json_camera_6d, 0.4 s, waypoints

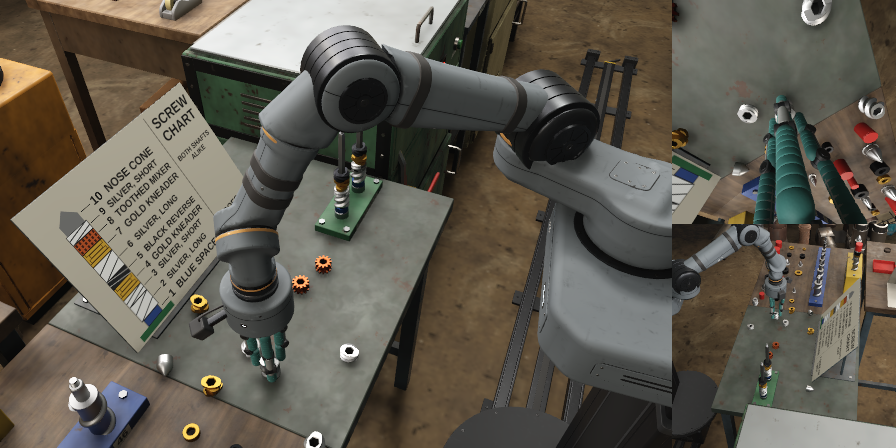R -108 224 919, 1 71 70, 96 19 -22, 31. Base. Camera 841, -1 -71 -70
{"arm": {"position": [-0.108, 0.224, 0.919], "rotation": [0.289, -0.675, 0.679, 0.957, 0.194, -0.215], "gripper": 0.031}, "base": [0.000, 0.000, 0.000]}

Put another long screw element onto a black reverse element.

{"arm": {"position": [-0.099, 0.154, 0.892], "rotation": [0.294, -0.672, 0.680, 0.956, 0.199, -0.217], "gripper": 0.027}, "base": [0.000, -0.001, 0.000]}
